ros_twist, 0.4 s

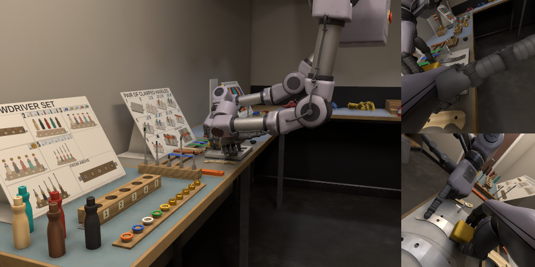R 508 -3 894, 0 1 -100, -14 99 1, 33, tips 12 21 124, 22 69 125, 5 69 124, -12 43 56, -28 40 51. L 372 68 856, -27 -5 -96, -49 86 9, 78, tips 122 -1 32, 31 -148 91, 5 -40 64, -11 -38 59, -27 -36 55. Base. Camera -133 1267 1196, 49 -86 -18, -87 -49 0

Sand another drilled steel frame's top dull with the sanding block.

right_twist: {linear: {x: 0.007, y: 0.002, z: 0.001}, angular: {x: 0.00, y: 0.00, z: 0.00}}
right_gripper: {position: 0.019}
right_thumb: {thumb_x: 0.000, thumb_y: 0.000, thumb_z: 0.000}
right_index: {index_x: 0.000, index_y: 0.000, index_z: 0.000}
right_middle: {middle_x: 0.000, middle_y: 0.000, middle_z: 0.000}
right_ring: {ring_x: 0.000, ring_y: 0.000, ring_z: 0.000}
right_little: {little_x: 0.000, little_y: 0.000, little_z: 0.000}
left_twist: {linear: {x: 0.000, y: 0.000, z: 0.000}, angular: {x: 0.00, y: 0.00, z: 0.00}}
left_gripper: {position: 0.063}
left_thumb: {thumb_x: 0.000, thumb_y: 0.000, thumb_z: 0.000}
left_index: {index_x: 0.000, index_y: 0.000, index_z: 0.000}
left_middle: {middle_x: 0.000, middle_y: 0.000, middle_z: 0.000}
left_ring: {ring_x: 0.000, ring_y: 0.000, ring_z: 0.000}
left_little: {little_x: 0.000, little_y: 0.000, little_z: 0.000}
cmd_vel: {linear: {x: 0.000, y: 0.000}, angular: {z: 0.000}}
